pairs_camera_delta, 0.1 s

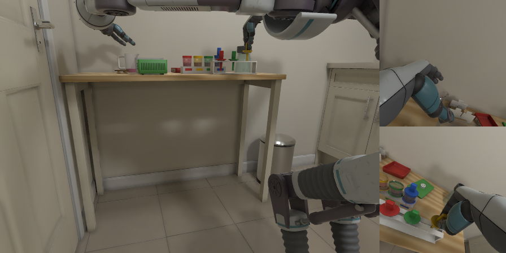R 320 -440 1163, -1 95 31, -14 -31 94, 0, tips 21 45 152, 24 70 154, 9 55 87. L -348 -479 1201, 63 37 68, 57 37 -73, 97, tips 21 0 154, 30 -117 155, 5 -117 155. Camera 887, 0 -96 -28

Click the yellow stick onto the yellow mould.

R: position x=-21 y=-44 z=-12 rotation rx=+0.0 ry=+0.0 rz=+0.0 thumb thumb_x=+4 thumb_y=+30 thumb_z=-13 index index_x=+6 index_y=-30 index_z=-14 middle middle_x=+0 middle_y=+0 middle_z=-4 | L: position x=+0 y=+0 z=+0 grip=+1 thumb thumb_x=+0 thumb_y=+0 thumb_z=+0 index index_x=+0 index_y=-1 index_z=+0 middle middle_x=+0 middle_y=+0 middle_z=+0
